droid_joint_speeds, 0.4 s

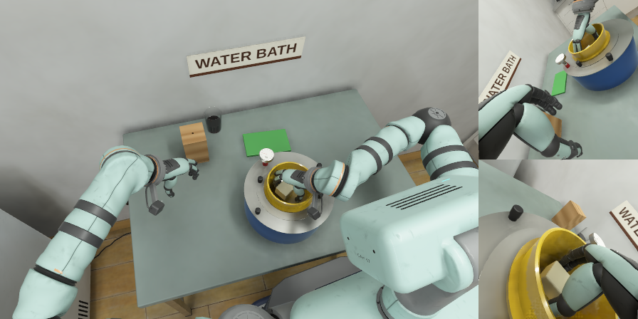R joints 85 44 -72 135 77 -102 112, 392 -6 101, 2 1 -100, 88 48 2, 54, tips 13 6 104, 18 73 105, 3 72 106. L joints 75 95 -54 116 138 -68 -8, 454 257 202, 0 0 -100, -45 89 0, 56, tips 12 -5 105, 18 -73 105, 3 -73 105. Torso joints 199. Base. Camera 93 252 870, 49 -19 -85, -34 -94 1

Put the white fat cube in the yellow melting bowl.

[0.33, 0.13, 0.20, 0.03, 0.47, -0.02, 0.07, 0.32, 0.000, -0.004, 0.000, 0.000, 0.000, 0.000, 0.000, 0.004, -0.002, 0.00, 0.00, 0.00, 0.00, 0.00, 0.00, 0.00, 0.31, 0.000, 0.000, 0.000, 0.000, 0.000, 0.000, 0.000, 0.000, 0.000, 0.000, 0.000, 0.000, 0.000]
